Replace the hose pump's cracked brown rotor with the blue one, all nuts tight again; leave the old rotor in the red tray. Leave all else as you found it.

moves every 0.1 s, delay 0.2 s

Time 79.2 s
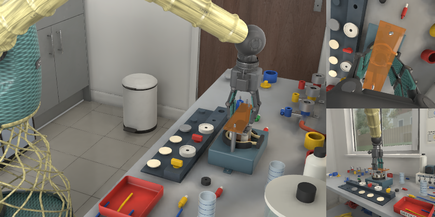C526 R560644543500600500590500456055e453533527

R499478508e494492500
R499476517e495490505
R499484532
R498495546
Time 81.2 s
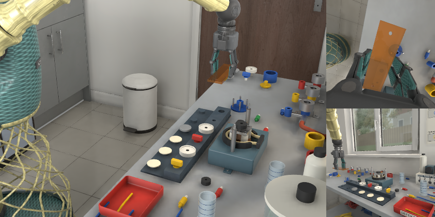C526 R557645635500600500590500456055e462536584

R499547518
R500549507
R500543501
R500534499
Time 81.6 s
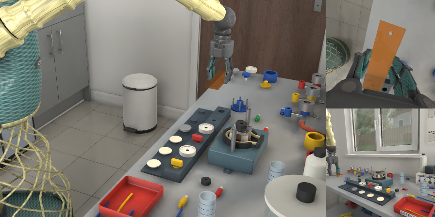C526 R556662647499600500590501456055e467547592

R500522500
R500513501
R499507500
R499505500
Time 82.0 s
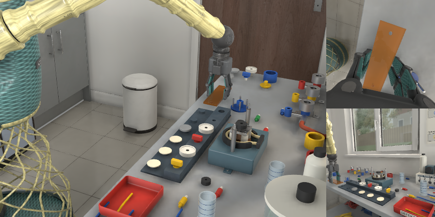C526 R556676647500600500590500456055e470553593

R500503500
hold
hold
R500500500500500500512
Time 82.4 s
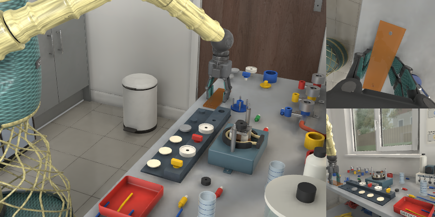C526 R556678647500600500590500456055e470554594

hold
hold
hold
hold
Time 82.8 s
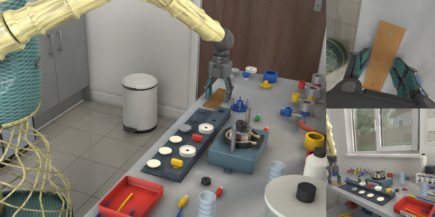C526 R556678647499600500590500456068e470554594

R500496500
R500489499500502499500
R500476497500509499500
R500464493500515500500
R500458484500519500500e488473489
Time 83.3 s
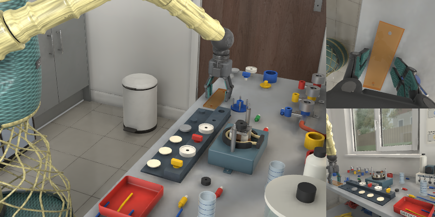C526 R556676647500600500589500455068e470553594

R500458473501520500500e487470483
R501463462501520501500
R501469457500519501500
R502477453500519501500
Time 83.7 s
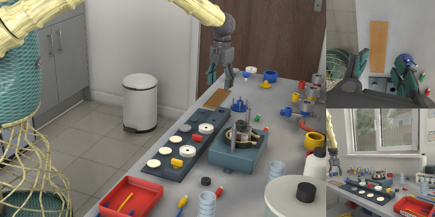C526 R556657637501600501572500431068e463538588

R502482449500519500484
R502486447500520500500
R501488447499520500500
R501490448499519501500
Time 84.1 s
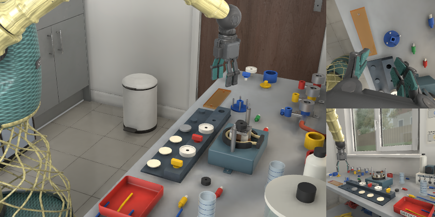C526 R557648620500600501552501415067e459531580

R502490447500519501500
R502490446500520500500
R502490447500520500500
R501489448499519500500
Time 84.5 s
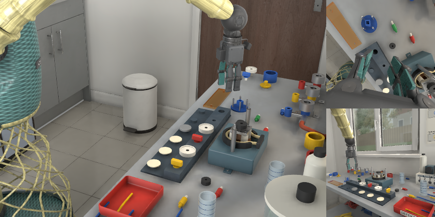C526 R558643593500600501521501402052e455525569

R502490447499519500500
R502492447500519500500
R502495447500520501500
R501499447499520501500
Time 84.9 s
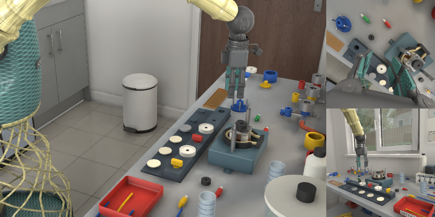C526 R559639570500600501492501400052e453523561

R501505450499519500500e502505481
R501514460500519500500
R501521471500519500500
R501520486499515500500
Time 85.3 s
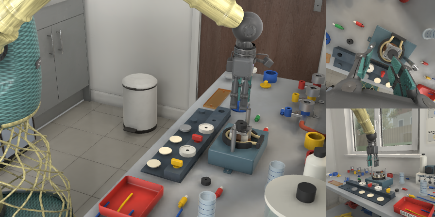C526 R559640548500600501463500407052e454525553

R500513497499511500500
R499506501
R500501500500502499500
hold
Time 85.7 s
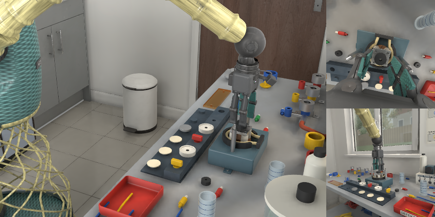C526 R560647543500600500444500417052e457528554

hold
hold
hold
R499500500
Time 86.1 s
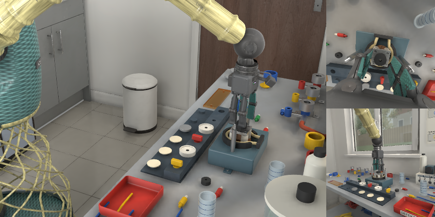C526 R560647542500600501444501417052e457528554

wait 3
R500503501
R500507501499500501500
R500510501
R501511501
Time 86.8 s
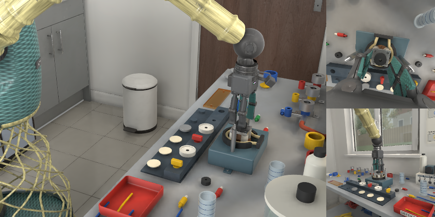C526 R559648543500600500444500417052e457529554

R500508500
R500505500
hold
hold
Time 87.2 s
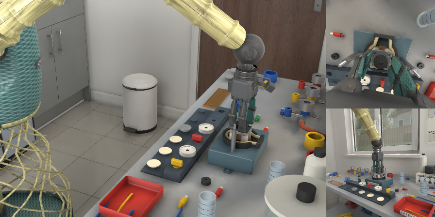C526 R560652543499600500444499417052e459531554

R499499500500500500473
hold
hold
hold
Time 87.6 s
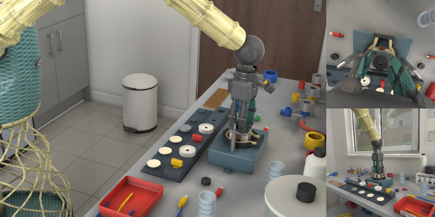C526 R560652543500600500444499417036e459530554

hold
R500500500
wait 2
R500500500500488500500
R500500500500474500500
R500500500500460500500
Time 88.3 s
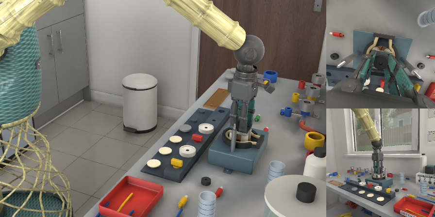C526 R560652543499600500444499417033e459531554

R500500500500451500500
R499500500500447500500
R499500500500446500500
R499500500500446500500
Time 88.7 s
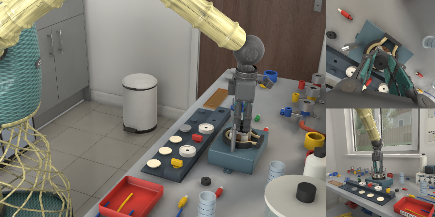C526 R560652543500600500505500400032e457532542

R500500500500446500500
R500500500500446500500
R499500500500446500500
R499500500500446500500
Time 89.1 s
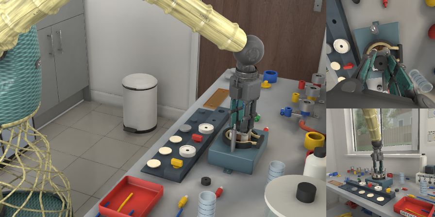C526 R560652543500600500576500435032e456535529

R499501501500446500500e498515472
R499501501500446500500
R499501501500446500500
R499501501500446500500
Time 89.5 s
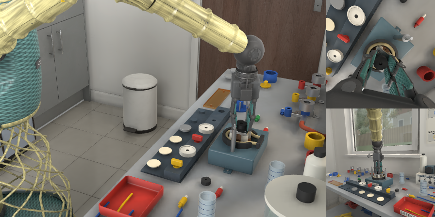C526 R560652543500600500600500500032e455540520

R499501500500448500500
R499501500500457500500
R499501500500468500500e499511488
R499501501500482500500
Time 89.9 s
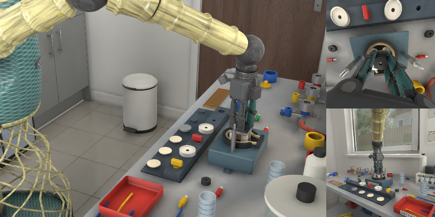C526 R560652543500600500564500577032e454547510

hold
R499501500500499500500
hold
hold
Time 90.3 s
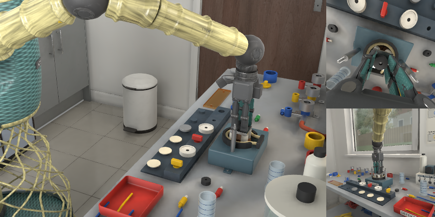C526 R560652543500600500544500590032e454549508

R499501500500513500512
R499501500500527500500
R499500501500540500500
R500499501500550500500e501487516
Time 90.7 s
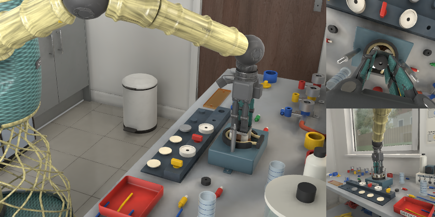C526 R560652543500600500550500587036e454548509

R500499501500555500500
R500500501500555500500
R500499501500555500500
R499499501500555500500
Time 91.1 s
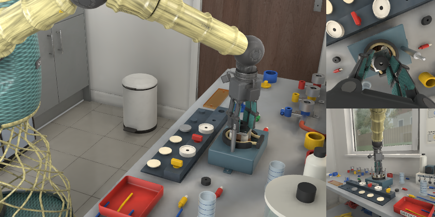C526 R560652543500600500594500534045e454543516

R500499500500555500500
R500499500500555500500e502488525
R500499500500555500500
R499499500500554500500
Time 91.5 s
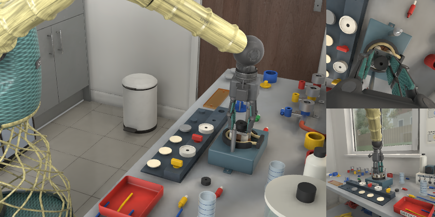C526 R560652543500600500589500454045e455536527

R500499501500555500500
R500499501500555500500
R500499501500555500500
R500500500500555500500
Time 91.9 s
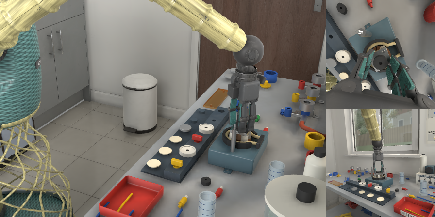C526 R560652543500600500516500401045e457531543

R499500500500555501500
R499500501500555501500
R500500501500554500500
R500500500500554500500
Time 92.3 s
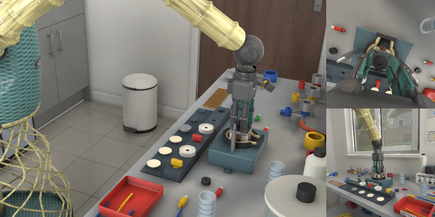C526 R560652542500600500446500416045e458530553

R500499500500555500500
R500499500499555500500
R500500500499555500500
R500500501500555500500
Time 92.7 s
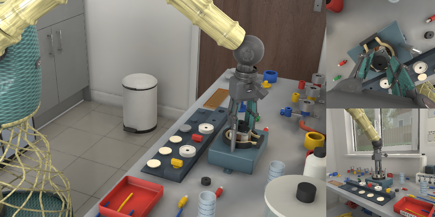C526 R560652542500600500402500482045e460531568

R499500500500555500500
R499500500500555500500
R499500501500555500500
R500500500500553500500
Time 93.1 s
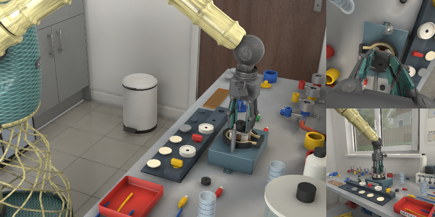C526 R560652542500600500420500561045e462536581

R500500500500544500500
R500500500500530500480
R499500500500506500500
R500500500499481500500
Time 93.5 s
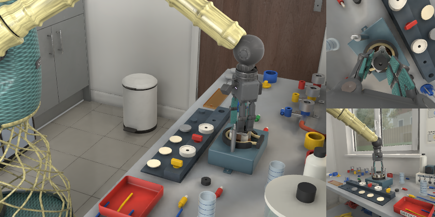C526 R559652542500600500490500599045e464542593

R500499500499461500500
R500499500500450500500
R500499500500446500500
R500499500500445500500
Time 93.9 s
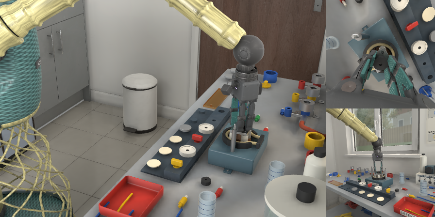C526 R559652542499600500466500594032e463539589

R500499501500445500500
R500499501500445500500
R500499501500445500500
R499499501500445500500
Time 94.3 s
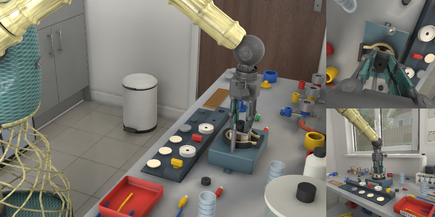C526 R560652542499600499408500539032e462534578

R499499501501445500500
R499499501501445500500
R499499501500445500500
R499499501500444501500
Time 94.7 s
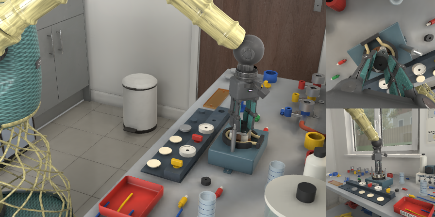C526 R560652542500600499414500449032e459530561

R499499501500445501500e495502462
R498499500500445501500
R498499500500445501500
R498499500500445501500
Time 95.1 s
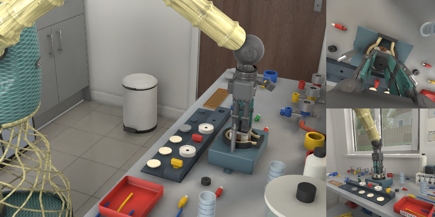C526 R560652543500600500479500402032e457531545

R499499500500445501500
R499499500499445501500
R499499500499445500500
R499499500500445500500
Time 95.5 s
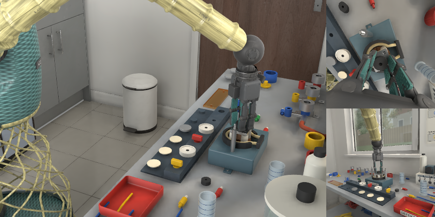C526 R560652543500600500550500413032e456533535

R499499499500445500500
R499499499500445500500
R499500499500445500500
R500500499500445500500
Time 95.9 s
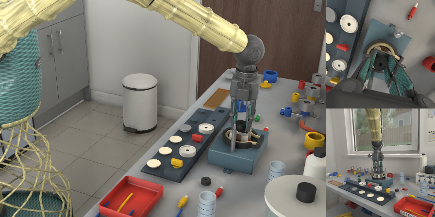C526 R560652543500600500597500478032e455538524

R500500499500445500500e499517477
R500500499500446500500
R500500499499456500500
R500500499500468500500
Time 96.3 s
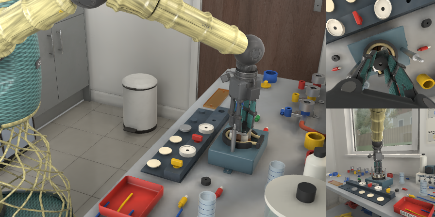C526 R560652543500600500582500557032e454545513

R501500500500482500500
hold
hold
R500500500500500500500
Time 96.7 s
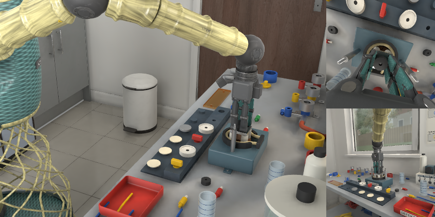C526 R560652543500600500544500590032e454549509

hold
hold
hold
R500500500500500500500
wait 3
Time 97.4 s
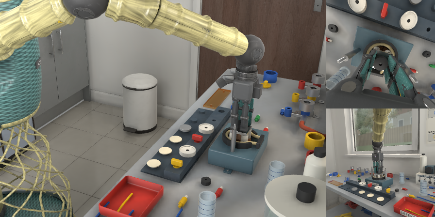C526 R560652543500600500543500590032e454549508

R500500501500503500512
R500500500499514500500
R501499500499526500500
R500499501500539500500
R499499501500550500500
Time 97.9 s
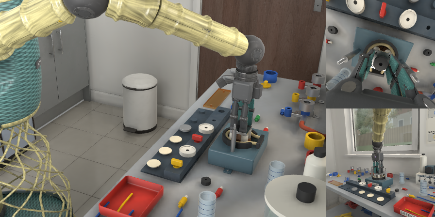C526 R560652543500600500555501584044e454547511

R500500500500555500500e501486519
R500499501500555500500
R500499501500555500500
R499499501500555500500
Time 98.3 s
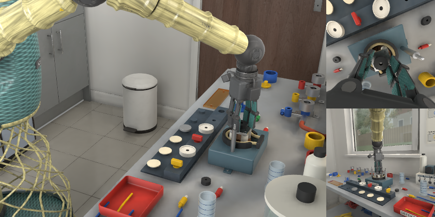C526 R560652543499600500594501534044e455542517

R500500500499555500500
R500499500499555500500
R500500501500555500500
R499499500500555500500e502491526
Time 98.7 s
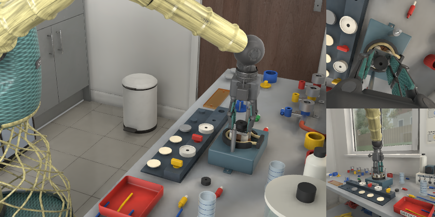C526 R560652543500600500584500445044e456535531

R500499500500555500500
R500499500500555500500
R500500501500555500500
R500500501500555500500
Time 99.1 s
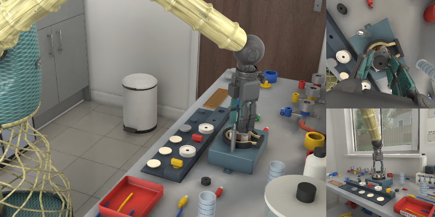C526 R560652543500600500516500401044e457531543

R499500500500555500500
R499500500500555500500
R500500501500555500500
R500500501500555500500
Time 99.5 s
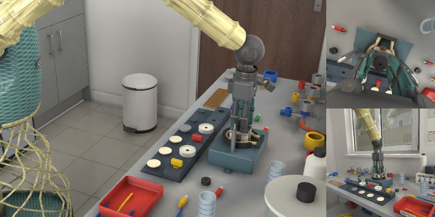C526 R560652542500600500438500422044e459530558

R500500500500554500500
R499499500500555500500
R499499500500555500500
R500500500500554500500
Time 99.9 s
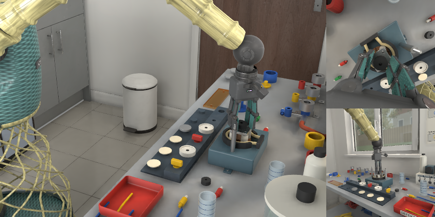C526 R560652542500600500402500483044e460532568

R500501500500554501500
R500501500500555501500
R500500501500555500500
R499499501499553500500
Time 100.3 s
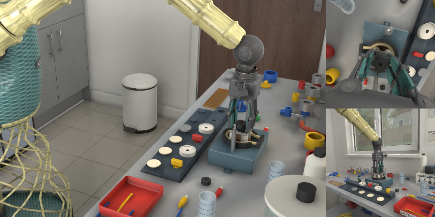C526 R560652542500600500420500560044e462536581

R499499500500545500500
R500500500500531500481
R500501500500505500500
R500500500499481500500
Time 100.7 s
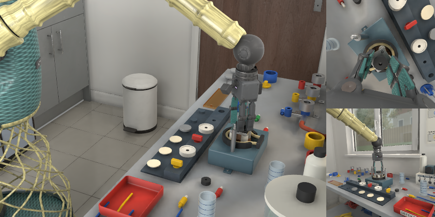C526 R560652542500600500490500600044e464542593

R499499500499462500500
R499499500500450500500
R499499500500445500493
R500499500500444500504
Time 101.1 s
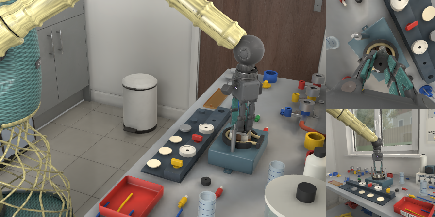C526 R560652542500600500457500590032e463538587

R500499500500444500500
R499499500500444500500
R499499500500445500500
R499499500500445500500
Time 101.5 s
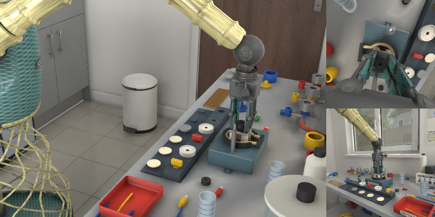C526 R560652542500600500404500529032e461533575

R499499500500445500500
R499499500500445500500
R499499500500445500500
R499499500500444500500
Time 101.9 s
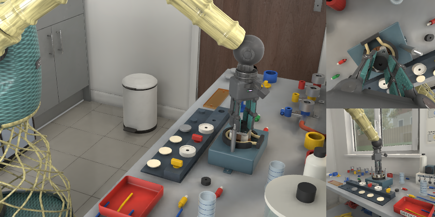C526 R560652543500600500414500449032e459531561

R499499500500445500500
R499499500500445500500
R499499500500445500500
R499499500499445500500
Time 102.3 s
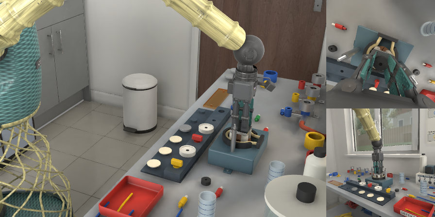C526 R560652543500600500479500402032e457531547

R499499500499445500500
R499499500499444500500
R499499500499444500500
R499499500500445500500e497512469
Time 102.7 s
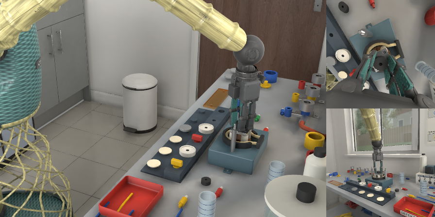C526 R560652543500600500549500413032e456533537

R499499500500445500500
R499499500500445500500
R499499500500445500500
R499499500500445500500
